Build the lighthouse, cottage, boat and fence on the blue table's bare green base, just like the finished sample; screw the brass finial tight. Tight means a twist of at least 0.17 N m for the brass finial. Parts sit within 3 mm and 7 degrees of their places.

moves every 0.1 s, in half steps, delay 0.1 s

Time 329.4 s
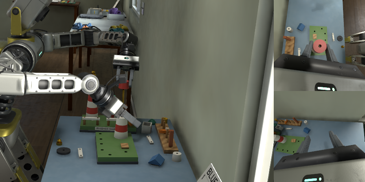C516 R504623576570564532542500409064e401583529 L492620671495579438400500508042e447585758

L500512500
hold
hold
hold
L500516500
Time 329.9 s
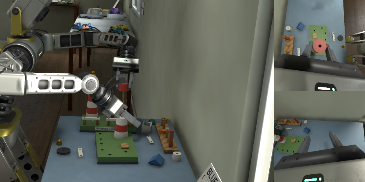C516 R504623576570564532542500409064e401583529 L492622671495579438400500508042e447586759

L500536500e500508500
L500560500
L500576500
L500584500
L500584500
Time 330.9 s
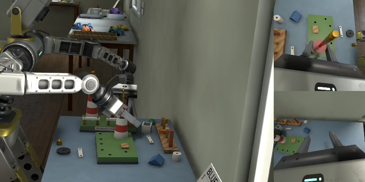C516 R504623577570564532542500409064e401583529 L492651671495579438400500508042e447599758

hold
hold
R512512514500502500495 L500506503501500501518
R526524531500504500500 L500502503
R539538549499508501500 L500486508
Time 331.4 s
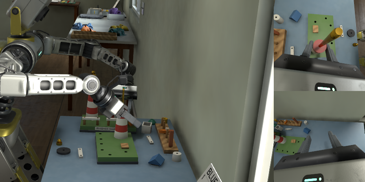C516 R506625579570564531541500409059e402584529 L492653671495579439400500508056e447600758

R548548560499510504500 L502462516500498500500
R552554570499510504500 L502444524500490500500
R555556572497512506500 L502434535500482500500
R554556574497512506500 L501432554500472500500e460460548
R554556574496510507500 L499436568500466500500e447460555
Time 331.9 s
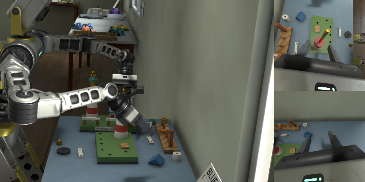C516 R520639596570568524532501405059e424602535 L493640678502579439400500498060e444595763

R554556574496510510500 L497442575500464500500e442468555
R554558574497510511500 L497448578499464501500e436472550
R554558574497510511500 L497452578499464501500
R554558574496510513500 L496456579500464500500
R553558572496510516500 L496458579500464500500
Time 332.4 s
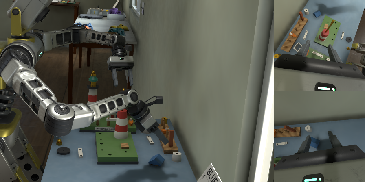C516 R534653614565574516524501403059e446618555 L492626697521579442406500467060e427586777

R552560570495510517500 L496462579500464500500
R551560565495508517500 L495464578501464501500
R548556560498506517500 L496466576501464501500
R536544546499506513500 L496466576500464500500
R525530529499504510500 L495468575500464500500
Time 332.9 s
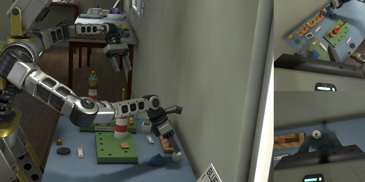C516 R549671634552585508515500401059e461621585 L491615720541579454425500434060e411584784

R513516512 L493470571500464500500
R506504503 L494472567500468500500
L495478551500476500500
L498486534500482500500
R500502500 L499494516
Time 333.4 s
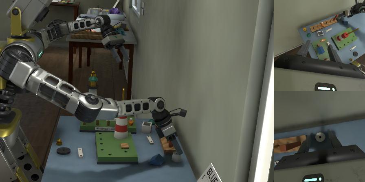C516 R551674637549587507514500401059e464620594 L490608737552578466446500416060e400584787

L500498506
hold
hold
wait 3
R500518500
R500534500
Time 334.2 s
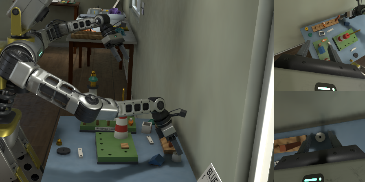C516 R551674637549587507514500401059e464620594 L490607739553579468449500414060e399584787

R500542500
R500536500
R499522499
hold
R500500500
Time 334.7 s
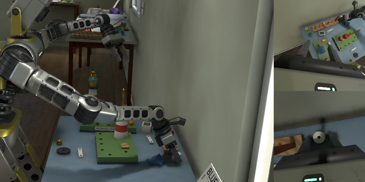C516 R551683637549587507514500401059e463623597 L490607739553579468449500414060e399584787

hold
R500500500500500500460
R500500500500502500460
R500500500500502500460
R500500500500500500490
R500496500500498500490
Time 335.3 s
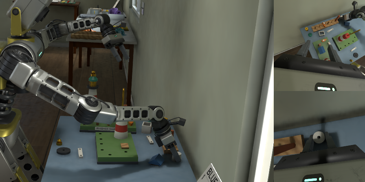C516 R551683637550587507513500401037e463623597 L490607739553579468449500414060e399584787

R500480500500496500490
R497460503500492500500
R487438510500482500500
R475422518500472500500
R464412523500468500500
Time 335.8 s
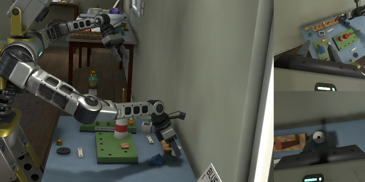C516 R551677638549587509518500402037e463621592 L490607739553579468449500414060e399584787

R458410526500466500500
R455410529499464501500
R451412531500464503500
R450414532501464501500
R450414532501464501500
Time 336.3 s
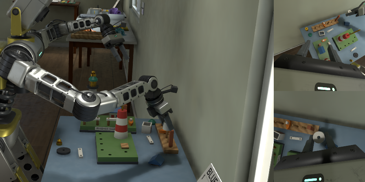C516 R539651646543587525550500414037e464614582 L490607739553579468449500414060e399584787

R447414535500464500500
R444416535500464500500
R441418535500464503500
R439422538500464503500
R434428542500464500500
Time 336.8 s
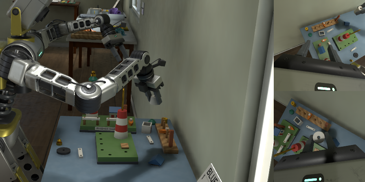C516 R524627655532587538576500435037e466605580 L490607739553579468449500414060e399584787

R430434544500466500500
R422448547501466501500
R418466549501464501500
R420496546500466500500
R427522541500470500500
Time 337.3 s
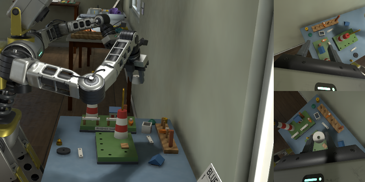C516 R506612666520586546592500461037e468599584 L490607739553579468449500414060e399584787

R452536527499478501500
R478534512500486503500
R493520504501492501500
R499508501
hold
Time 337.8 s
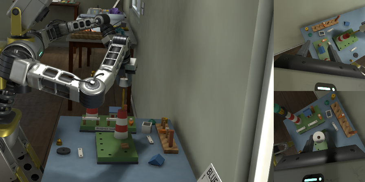C516 R493618673509587549598501481037e468604585 L490607739553579468449500414060e399584787

hold
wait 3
R501506499
R499512499
R499512499
R500510500
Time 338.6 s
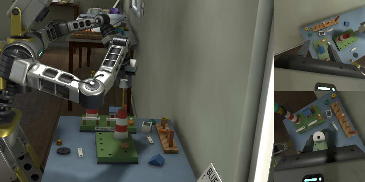C516 R492620673509587549598501482037e467605585 L490607739553579468449500414060e399584787

R500512500
R500510500
R500506500
hold
hold
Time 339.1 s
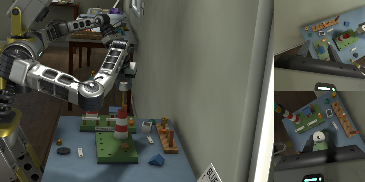C516 R492623673509587549598501482037e467606585 L490607739553579468449500414060e399584787

hold
R500518500
R500540500
R501564499
R500578500
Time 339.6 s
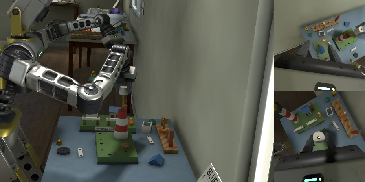C516 R492629673509587549598501482037e466608584 L490607739553579468449500414060e399584787

R500574500
R500560500
R500542500
R500528500
hold
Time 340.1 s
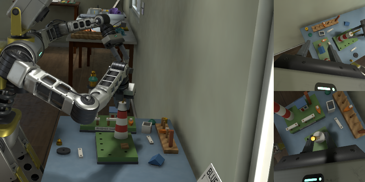C516 R492645673508587549598501482037e462617582 L490607739553579468449500414060e399584787

hold
R500504500
hold
R500504500499500499539 L500500500
hold
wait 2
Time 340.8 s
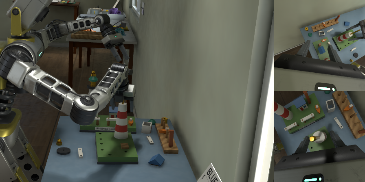C516 R493646673509587549598500482076e462618582 L490607739553579468449500414060e399584787

R500496497
R500480494
R497462489
R492446479499492501500
R482444466496484502500
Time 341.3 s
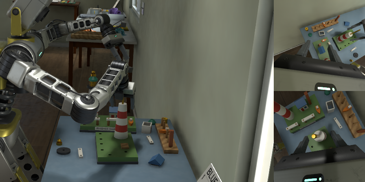C516 R492643673509587549598500482076e463616581 L490607739553579468449500414060e399584787

R462462447494474500500
R442488431492468500500
R432516429492466500500
R428538437492464500500
R425552445490464502500
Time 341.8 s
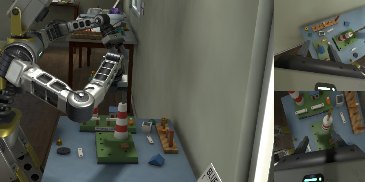C516 R480635657498589545600499506076e459612569 L490607739553579468449500414060e399584787

R424558455490464499500
R428562465491464497500
R430566472491466497500
R430568478491466497500
R432568482491464497500
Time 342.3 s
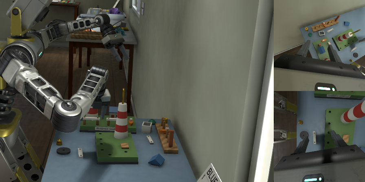C516 R460651646486593534592499539076e450617559 L490607739553579468449500414060e399584787

R435570484491466497500
R436570486491466495500
R440566484494466494500
R446560484494470494500
R459546485496476496500
